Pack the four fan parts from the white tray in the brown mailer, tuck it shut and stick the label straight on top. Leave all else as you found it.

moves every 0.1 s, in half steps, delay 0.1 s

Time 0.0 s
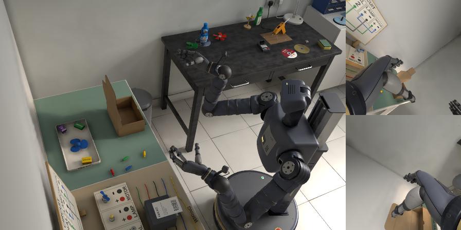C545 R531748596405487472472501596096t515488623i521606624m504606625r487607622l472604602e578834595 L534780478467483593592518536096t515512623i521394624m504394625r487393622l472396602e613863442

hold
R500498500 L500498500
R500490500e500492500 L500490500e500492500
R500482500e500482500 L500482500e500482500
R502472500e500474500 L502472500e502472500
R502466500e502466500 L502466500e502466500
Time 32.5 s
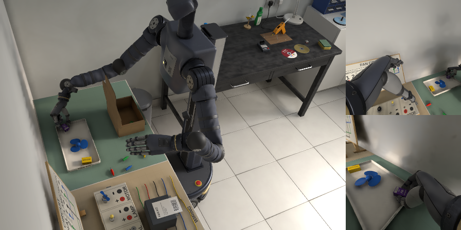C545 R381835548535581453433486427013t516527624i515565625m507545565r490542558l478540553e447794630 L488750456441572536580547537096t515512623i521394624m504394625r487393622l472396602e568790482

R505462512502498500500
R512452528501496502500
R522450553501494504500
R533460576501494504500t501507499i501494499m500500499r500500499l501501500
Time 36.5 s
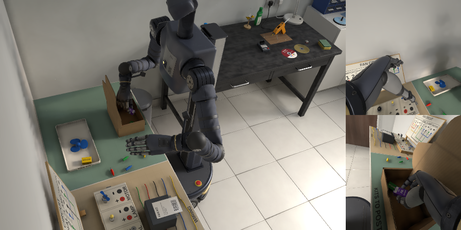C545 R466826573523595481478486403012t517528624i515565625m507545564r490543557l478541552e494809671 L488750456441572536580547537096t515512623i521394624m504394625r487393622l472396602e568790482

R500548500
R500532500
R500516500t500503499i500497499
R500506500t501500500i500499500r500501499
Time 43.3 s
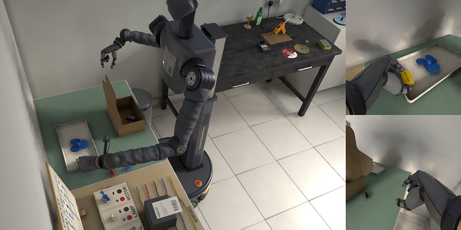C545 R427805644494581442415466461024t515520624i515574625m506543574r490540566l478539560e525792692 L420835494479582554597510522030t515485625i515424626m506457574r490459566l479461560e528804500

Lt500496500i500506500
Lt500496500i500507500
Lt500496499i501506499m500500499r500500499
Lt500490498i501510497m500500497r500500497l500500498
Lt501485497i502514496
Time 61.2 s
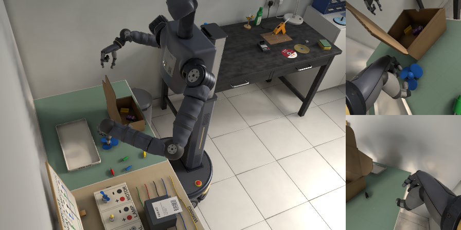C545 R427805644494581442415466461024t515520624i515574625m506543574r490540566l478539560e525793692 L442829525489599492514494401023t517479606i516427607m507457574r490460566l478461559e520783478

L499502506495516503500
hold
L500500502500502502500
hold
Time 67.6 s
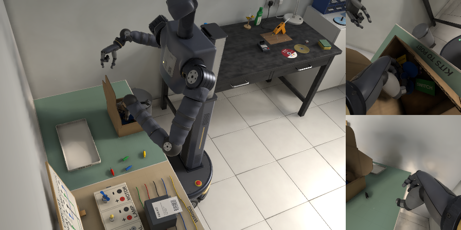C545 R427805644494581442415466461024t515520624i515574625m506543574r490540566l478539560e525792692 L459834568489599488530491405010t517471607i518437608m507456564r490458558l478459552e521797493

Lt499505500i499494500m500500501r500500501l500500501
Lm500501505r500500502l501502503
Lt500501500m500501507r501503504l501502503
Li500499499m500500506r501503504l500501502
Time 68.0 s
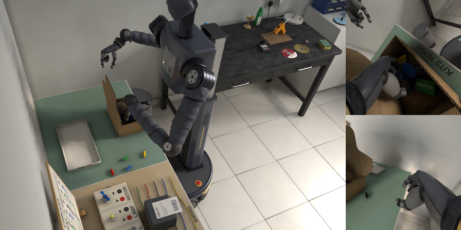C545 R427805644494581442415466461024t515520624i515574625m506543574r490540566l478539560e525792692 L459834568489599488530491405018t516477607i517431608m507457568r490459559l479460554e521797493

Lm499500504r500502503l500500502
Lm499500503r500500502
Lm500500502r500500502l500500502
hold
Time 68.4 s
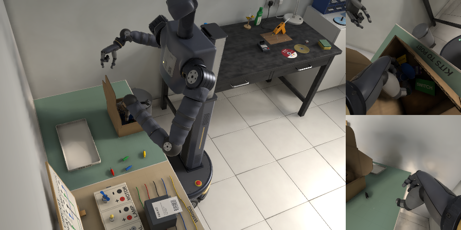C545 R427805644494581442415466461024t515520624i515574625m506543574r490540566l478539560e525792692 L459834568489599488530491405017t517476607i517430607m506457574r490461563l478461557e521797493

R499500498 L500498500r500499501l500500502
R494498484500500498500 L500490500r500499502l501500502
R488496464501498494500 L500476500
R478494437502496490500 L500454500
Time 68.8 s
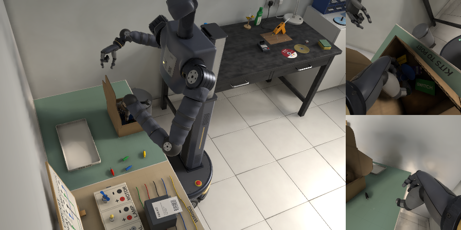C545 R426805642495582443414467460024t515520624i515574625m506543574r490540566l478539560e523793693 L459832568489599488530491405017t517476607i517430607m506457574r491460565l479461559e520797493

R469492414505494487500 L500434498
R463490398506494485500 L506426485502496500500e489488487
R463490392504494484500 L516432469506490499500
R463488390504494483500e374518477 L531452442512482503500
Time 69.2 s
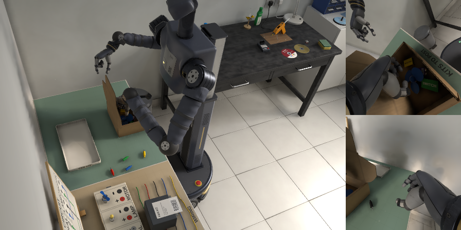C545 R419804623506583445413477456024t515520624i515574625m506543574r490540566l478539560e501795695 L460819567489599489532493405018t517476607i517430607m506457574r491460566l479461559e519794490

R463488390506494483500e372516458 L545474418516474504500
R461488390506494485500 L554492404520470503500
R461490390504494484500 L553498400521468505500
R461490390504494483500 L553500400521466505500
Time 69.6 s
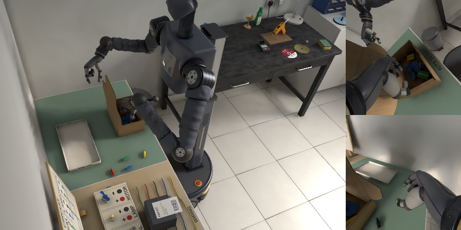C545 R412802600519584449413490451024t515520624i515574625m506543574r490540566l478539560e475798684 L469814550488599499549505413018t517476607i517430607m506457574r491460566l479461559e545787475

R463490390504494483500 L549498401519466505500
R465490397504494484500 L533492405519466505500
R470492410503496488500 L516484411517466506500
R478494437502498492500 L496476417515466506500
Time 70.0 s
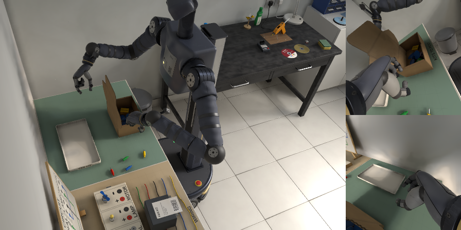C545 R404800578532582453415502447024t515520624i515574625m506543574r490540566l478539560e456797665 L477812529482598510569519430018t517476607i517430607m506457574r491460566l479461559e571766465

R486498464501498494500 L482470423515466506500
R493498486 L477466426515464506500
L476464430515464506500
L474462436513464507500
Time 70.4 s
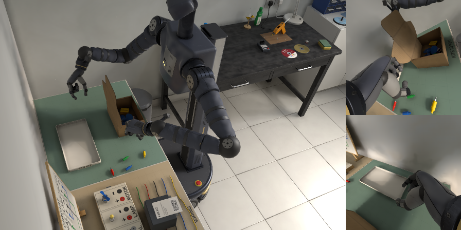C545 R402799571535582454416506446024t515520624i515574625m506543574r490540566l478539560e452796660 L473805513475596515583529453018t517476607i517430607m506457574r491460566l479461559e577750462

R502500500 L471458441513464507500
L469454449513464505500
L466452455513464505500
L467450457513462507500e505512505
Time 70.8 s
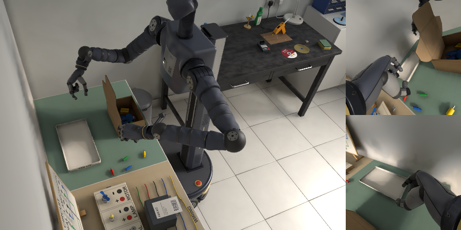C545 R402799571535582454416505446024t515520624i515574625m506543574r490540566l478539560e453797660 L467796501467593517591537479018t517476607i517430607m506457574r491460566l479461559e578744461

L469450457513462507500
L475446461513462505500
L480440462513462505500
L487436462511462507500
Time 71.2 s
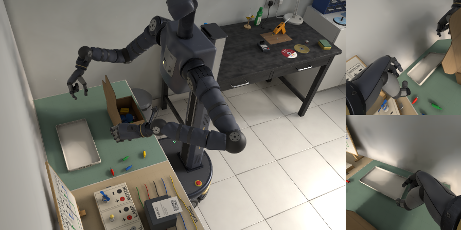C545 R402799571535582454416505446024t515520624i515574625m506543574r490540566l478539560e453797660 L460785492458589515591541508018t517476607i517430607m506457574r491460566l479461559e579750463

L489434462511464507500
L490436465511464507500
L491440469509468504500
L493454478507476504500
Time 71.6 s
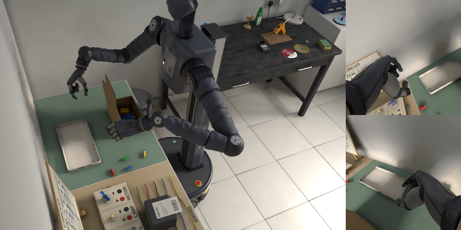C545 R402799571535582454416505446024t515520624i515574625m506543574r490540566l478539560e453797660 L458771484450586510583543535018t517476607i517430607m506457574r491460566l479461559e577756464

L496470485505484503500
L498488493502492500500
L500496498500496500500
hold
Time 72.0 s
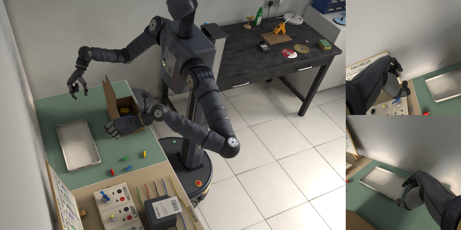C545 R402799571535582454416505446024t515520624i515574625m506543574r490540566l478539560e453797660 L457765481448585508578543545018t517476607i517430607m506457574r491460566l479461559e575757463

hold
B500500499
B500500492
B499500479
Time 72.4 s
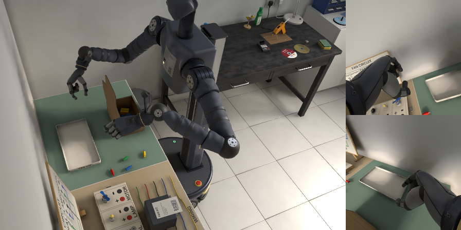C545 R402799572535582454416505447024t515520624i515574625m506543574r490540566l478539560e453797661 L456765482448585508578543545018t517476607i517430607m506457574r491460566l479461559e574757463

R500500502 L498500501 B498500464
R499500504 B498500451
L499498504 B498500440
R499500504 L499500504500502500500 B497500432
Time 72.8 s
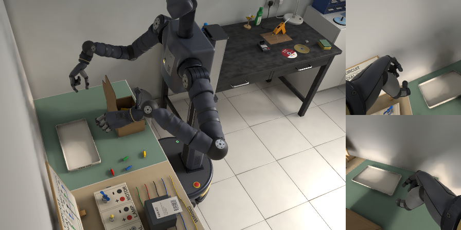C545 R401799591528582449409505458024t515520624i515574625m506543574r490540566l478539560e463797672 L442765495450585515583543534018t517476607i517430607m506457574r491460566l479461559e556757460

B496500427
B496500425
L500498500 B497500427
B497500432
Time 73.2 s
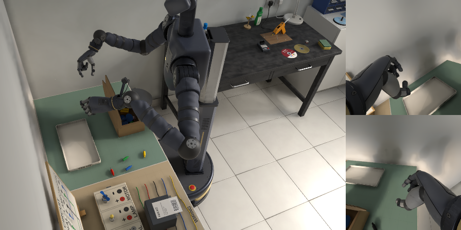C545 R405799623516582444402505479024t515520624i515574625m506543574r490540566l478539560e483797688 L424765519454585526589544514018t517476607i517430607m506457574r491460566l479461559e528757460

B497500440
B498500451
B499500464
L502500499 B499500478
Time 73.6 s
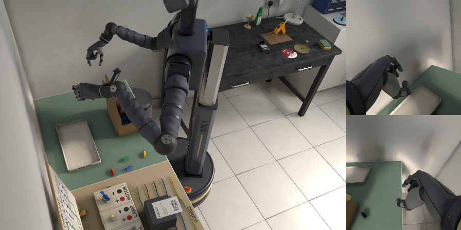C545 R411799643508581443400505494024t515520624i515574625m506543574r490540566l478539560e499797696 L414765538459585532590543500018t517476607i517430607m506457574r491460566l479461559e508757464

R499500496 L501500496 B498500493
L501500496500498500500 B491500506
R501498496 L503500497 B480500517
B466499527
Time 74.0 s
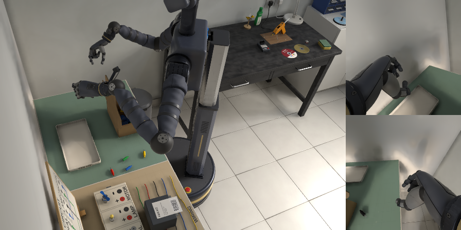C545 R413800642509581443400506494024t515520624i515574625m506543574r490540566l478539560e502797695 L417766537459585532590543502018t517476607i517430607m506457574r491460566l479461559e513757463

R509494498 L513494497 B455499535
B446498541
R504496499 B439498545
B435497549
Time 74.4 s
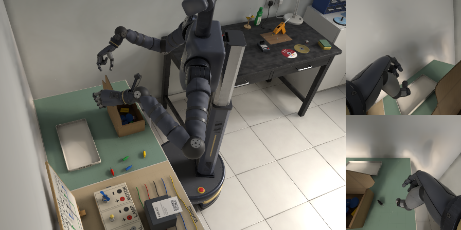C545 R432799625515582444402505482024t515520624i515574625m506543574r490540566l478539560e512797688 L449765521455585527589543512018t517476607i517430607m506457574r491460566l479461559e551757460

R500500500 B435497549
L502498500 B438497548
B443498542
B450498537
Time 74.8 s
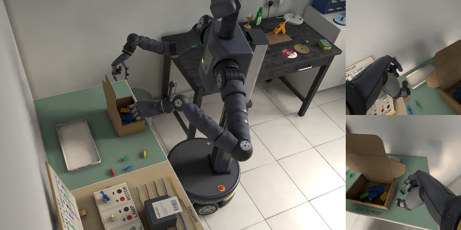C545 R456799608522582447405505468024t515520624i515574625m506543574r490540566l478539560e526797682 L488765507451585520586544525018t517476607i517430607m506457574r491460566l479461559e597757461

B459499530
B471499522
R496502501 L494502501 B485499511
R495504503 L491504502
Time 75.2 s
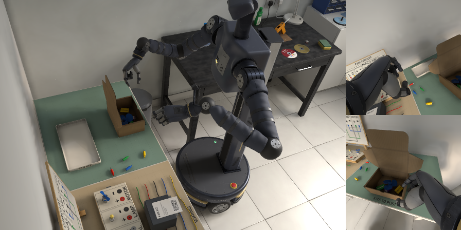C545 R469798601526582448408505462024t515520624i515574625m506543574r490540566l478539560e534797680 L508765503450585517584544531018t517476607i517430607m506457574r491460566l479461559e620757464

hold
hold
hold
hold
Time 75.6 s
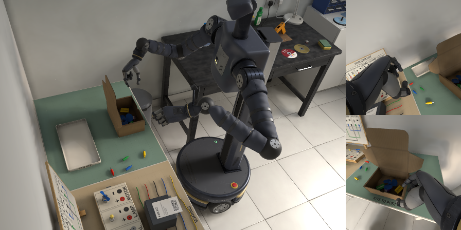C545 R468799602526582448408505462024t515520624i515574625m506543574r490540566l478539560e534797680 L505765504450585517585543531018t517476607i517430607m506457574r491460566l479461559e619757464

hold
R498500500
hold
hold
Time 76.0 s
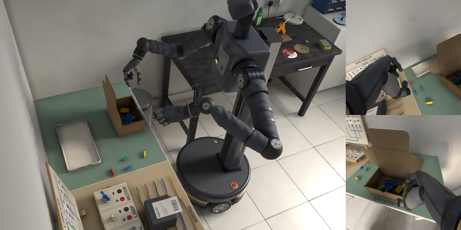C545 R468799602526582448408505462024t515520624i515574625m506543574r490540566l478539560e534797680 L506765503450585517585543531018t517476607i517430607m506457574r491460566l479461559e619757464

hold
B500500500
Lt500502504i499496506m500500504r500500501
Lt501511513i500485515m499497521r499501514l501502505
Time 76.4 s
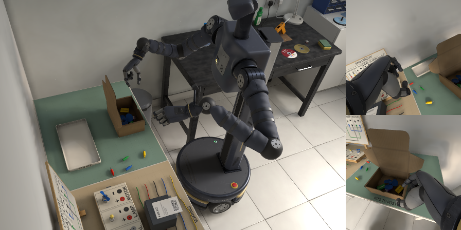C545 R468799601526582448408505462024t515520624i515574625m506543574r490540566l478539560e534797680 L506765503450585517585543531019t517477608i517429609m506457575r491460566l479461559e619757464

Lt501524517i501473516m498476542r498489539l500500526
Lt499529511i503471508m498445543r496455552l497477545
Lt499524502i505483501m499449526r498439538l491442538
Lt498512499i503493499m500464507r499452514l492438514
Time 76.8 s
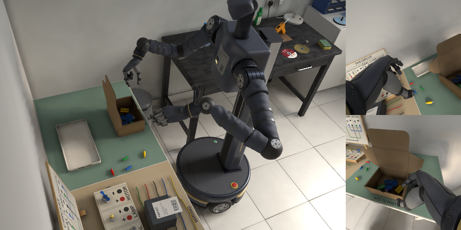C545 R468799601526582448408505462024t515520624i515574625m506543574r490540566l478539560e534797680 L506765503450585517585543531089t517507624i519396624m504410625r487420623l476436608e619757464

Lt498505499i502498500m500484500r501474499l496462495
Lr500489498l500486494
Lr500494499
Ri500501500
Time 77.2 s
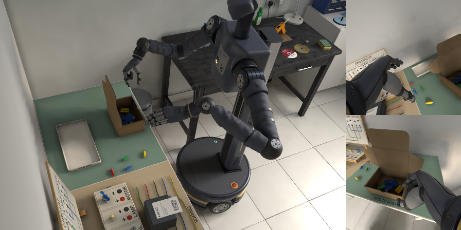C545 R468799602526582448408505462024t515520624i515574625m506543574r490540566l478539560e534797680 L506765503450585517585543531096t515512623i521395625m504394625r487393622l472396603e619757464

Rt500494501i500508501m500501505r500500503 Ll500499500
Rt500484502i502517502m499506527r499500519l502497509
Rt500474499i502522500m498531546r498521547l500506533
Rt500476497i502521497m498553541r495549551l496535547
Rt500484497i504514497m499548521r499560532l490563531
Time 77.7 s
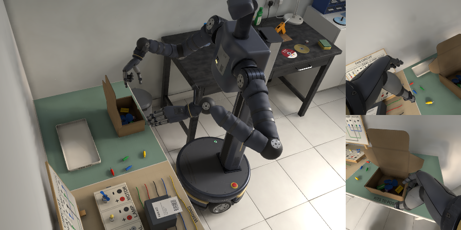C545 R468799602526582448408505462064t515499625i517595626m504561614r489549604l480539585e534797680 L506765503450585517585543531096t515512623i521396625m504394625r487393622l472397603e619757464

Rm500527504r500545507l493553508
Rm500515500l499527495
Ri501501500m500509500r500509498l501511495
Rl500506497
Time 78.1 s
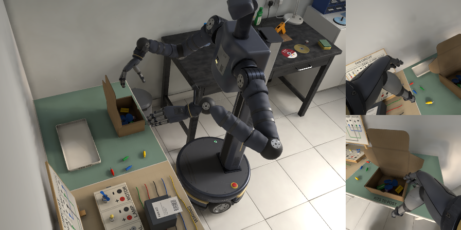C545 R468799602526582448408505462096t515488623i521605624m504603625r488604622l472600605e534797680 L506765503450585517585543531096t515512623i521396625m504394625r487393622l472397603e619757464

hold
hold
hold
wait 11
R488510497t500512502i500488502m500493500r500492500l501495503 L489500510t500489501i500508501m500508500r500508500l500506503
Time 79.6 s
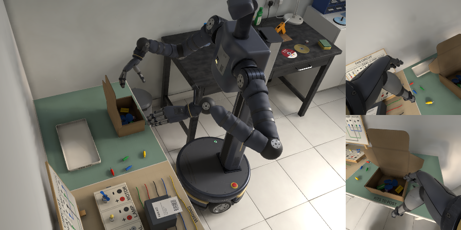C545 R468799602526582448408505462096t515488623i521606624m504606625r488607622l472604602e534797680 L506765503450585517585543531096t515512623i521396625m504394625r487393622l472397603e619757464

R471522493t500517502i500484502m500488500r500488500l501491505 L476498523498498500500t500484501i500512501m500512500r500512500l500510505
R449540488t500514501i500487501m500489500r500489500l501491504 L453496540496496501500t500486501m500512500r500511500l500511505e404576522
R433552486t500510500i500491500m500488500r500489500l500490504 L434496558494494501500t500488500i500505498m500512500r500511500l500511502
R439550487t500509500i500491500m500488500r500489500l500488502 L425496570493494502500t500488500i500507499m500512500r500511500l500512501
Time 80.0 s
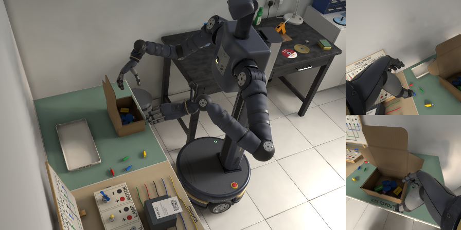C545 R461805600526582448408506462073t515504625i521590626m504594625r488594622l473593608e530796675 L499765509450585514584544532074t515496625i521408626m504407625r488406622l472409609e601770469

R453536491t500511500i500491500m500488500r500489500l499489501 L422492574493494502500t500488500i500510500m500512500r500511500l500512500
R477518494t500509500i500491500m500489500r500489500 L424490574493494502500t500489500i500512500m500512500r500511500l500512500
R492506498t500502499i500500499m500499499r500494500l500499499 L426490575491494502500t500491500i500512500m500512500r500512500l500505500
Ri500497499m500497499l500499499 L426492575491494502500t500493500i500512500m500507500r500512500l500504500
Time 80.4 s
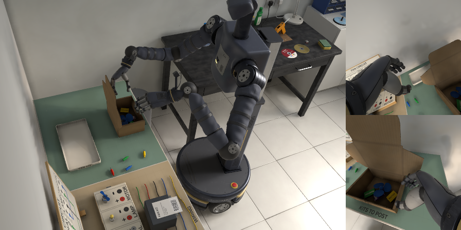C545 R452812598527581448408506462048t515515625i521579626m504579626r488580622l472580610e527795672 L483764525448585507582547533045t515482625i521421626m504423625r488420622l472426609e572779482

Rt500500499i500497500r500498500 L422492574493494502500t500498500i500505500m500505500r500506500
Rt500507500i500493500m500496500 L423494572493494502500t500501500m500501500r500504500
Rt500502500i500499500m500500501 L425494572493494502500t500496499i500503499m500502499e419484571
Rt500507499i500497499m500498500 L425494572493494502500t500498500i500503500m500502500e425478570
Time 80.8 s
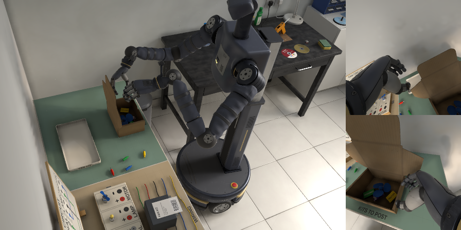C545 R452812598526582448408505462043t515518624i521575625m504577625r488578622l472579609e528795672 L466762540448585500580549534035t515478625i521428626m504429625r488430622l472428609e552778498

Rt500498500i500502500m500499500 L425492572493494502500t500496499i500502500m500501500e431476574
L428494569493494502500t500501500i500499500m500499500
L431494563494496501500t500501500i500501500m500501500
Rm500501500 L447496549496496501500i500501500m500501500
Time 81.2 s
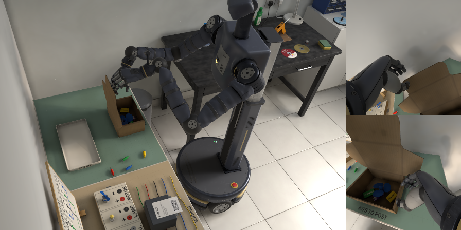C545 R452812598526582448408505462044t515517624i521576625m504576625r488577622l472579609e528795672 L450761555447584493578552535030t515475624i521430625m504430625r488431622l472428609e539773514

L468498531
L486500513
hold
Li500499500
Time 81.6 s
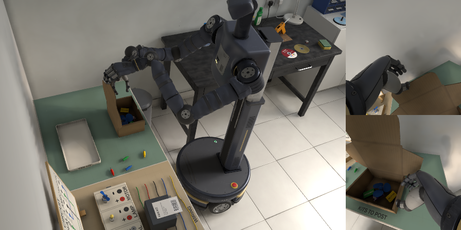C545 R452812598526582448408505462045t515517624i521576625m504577625r488577622l472579609e528795672 L444760561447584491577553535030t515476624i521431625m504431625r488431622l472428609e536771519

L500500498
R500502500 Lt500497500i500504500m500504500r500505500l500504500
R503506497 L500508498t500496500l500505500
R504514493 L501520496t500496500i500505500m500505500l500505500
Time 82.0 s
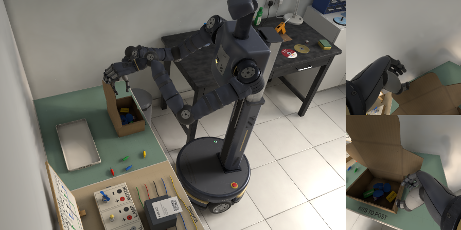C545 R452812598526582448408505462045t515517624i521576625m504577625r488577622l472579609e528795671 L444760561447584491577553535026t515474624i521433625m504433625r488433622l472430609e536771519

R504520491 L501532496t500496500
R502524490 L500540498t500496499i500503499m500501499
R501522494 L500536500t500498500i500501500m500501500r500501500e510512494
R500520498 L500526502t500496499i500503499m500501500
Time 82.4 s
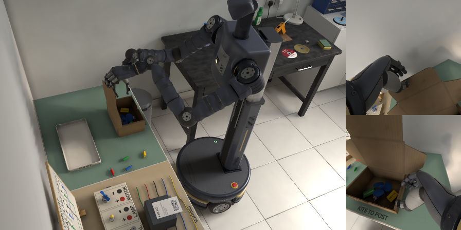C545 R453816596526582448408505462045t515517624i521576625m504577625r488577622l472579609e529797670 L444767560447584491577553535017t515469624i521437625m504437625r488436622l472434609e539775518

R502514499 Lt501490497i500506498m500503499
R502512499i500501500 Lt500499500i500501500m499500500
L500500500t500504502i500497502m500499501
R502512499502500499500 Lt499503502i500499502m500502501r500505500l501505500
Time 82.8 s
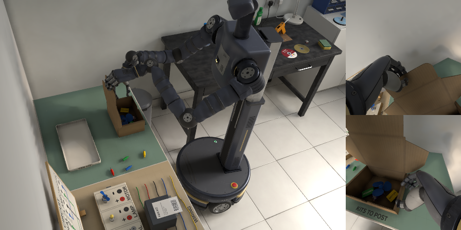C545 R453818596525581448408504462045t516517624i522576625m504577625r488577622l472579609e529797670 L444769561446584491577553535011t515465623i521440624m504438625r488436622l472434609e539775518

Lt500498501i500504500m500504500r500506500l501506500
Lt500495500i500506500m500505500r500506500l500506500
Ri499502500 L499500498t500495500i500506500m500505500r500506500l500505500
Rt499500501 Lt500495500i500505500m500505500r500506500l500505500
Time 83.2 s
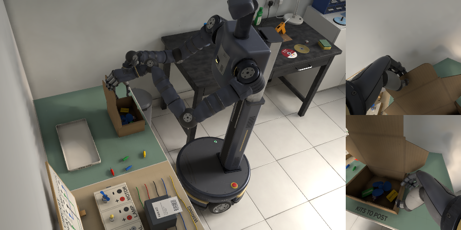C545 R453818596525582448408504462045t516517624i522576625m504577625r488577622l472579609e529797670 L444770561446584491577553535007t515464624i521443626m504442625r488443622l472440609e539775518

Ri498502501 Lt500499500i500506500m500505500r500505499l500501500
Lt500500499i500501499m500505500
Lt501491497i500505498m500501499l500502499
Rt499499500 Lt501481494i499509496m500502498
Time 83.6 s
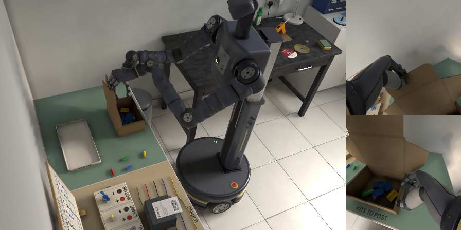C545 R453817596525582448408504462045t515517625i521576626m504577625r488577622l472579609e529797670 L445769561446584491577553535003t515465625i521446626m504448626r487448622l472442609e539775518

Ri499502500 Lt502476491i499511496m501503498r500502499
Li499511495m501504497l501501500
Li499512495r501503499l501502500
hold
